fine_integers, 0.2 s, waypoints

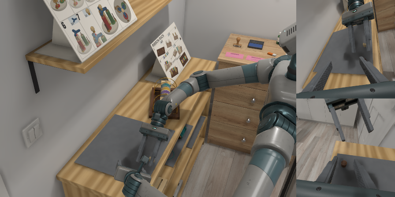R 555 285 891, 0 81 -59, 100 0 0, 50. L 578 375 939, 45 -72 -53, -89 -31 -33, 86. Base. Camera 159 1148 1894, 33 -75 -57, -91 -40 0
55499,28538,89097,-16604,-16563,-8439,5047,57847,37507,93866,19128,-16401,13339,8552,0,0,0

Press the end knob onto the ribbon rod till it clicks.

55481,28947,88738,-16522,-16412,-8565,5047,57861,37488,93878,19143,-16426,13333,8552,6,-6,-2
